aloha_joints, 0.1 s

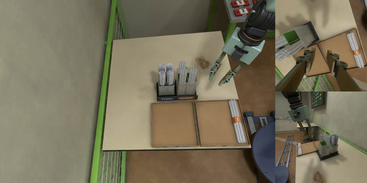R joints 27 29 135 -106 -13 24, 599 -206 232, 29 10 -95, -82 54 -19, 39. Torso joints 167. Camera 856 324 1070, 13 -49 -86, -99 -2 -13
[0.468, 0.503, 2.352, -1.859, -0.229, 0.416, 0.22, 0.167]

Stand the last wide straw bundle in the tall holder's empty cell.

[0.339, 0.512, 2.397, -1.861, -0.058, 0.446, 0.22, 0.167]
